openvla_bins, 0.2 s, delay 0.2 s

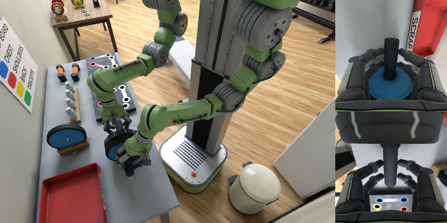R -216 75 803, 5 70 71, -93 30 -22, 30, tips 19 -24 144, 18 23 146, -18 22 146, -18 -26 146. L -151 198 693, -44 71 54, -82 -7 -57, 30, tips 18 23 145, 18 -23 146, -18 -25 147, -18 24 146. Base. Camera 731, -3 -66 -75

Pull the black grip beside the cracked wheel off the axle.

128 128 128 128 128 128 51 128 130 127 128 123 126 128 123 126 128 129 127 127 128 128 128 128 128 28 128 125 127 128 133 126 128 131 126 128 125 126 128 128 128
